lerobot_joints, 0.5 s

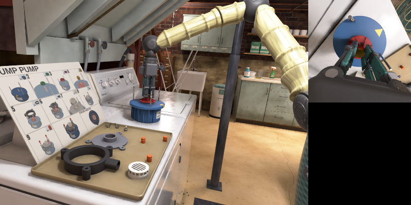R joints 163 43 -2 101 134 64 167, 657 -548 133, 1 0 -100, -35 94 0, 22. Torso joints 561. Camera 539 472 342, 8 -97 -24, -99 -10 7
{"j1.pos": 163.3, "j2.pos": 43.1, "j3.pos": -1.7, "j4.pos": 101.4, "j5.pos": 134.0, "j6.pos": 63.7, "j7.pos": 166.6, "grip.pos": 20, "t1.pos": 560.9}

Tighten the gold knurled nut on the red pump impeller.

{"j1.pos": 163.3, "j2.pos": 43.1, "j3.pos": -1.6, "j4.pos": 101.4, "j5.pos": 134.1, "j6.pos": 63.7, "j7.pos": 166.6, "grip.pos": 32, "t1.pos": 561.0}
